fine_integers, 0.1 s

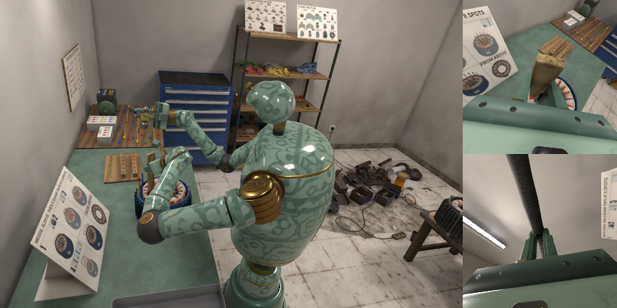R 628 -134 1280, 72 66 21, 0 31 -95, 14. L 520 -32 1102, 74 -36 -57, -43 -90 1, 33. Base. Camera 18 885 1772, 17 -86 -49, -96 -25 11
62802,-13443,127973,-11836,6957,-5089,1361,51998,-3220,110150,25507,-5703,13232,3266,0,0,0

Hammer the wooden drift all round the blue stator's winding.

62769,-13401,128058,-11770,7017,-5035,5,47286,121,109248,26795,-4601,11122,0,5,1,-1
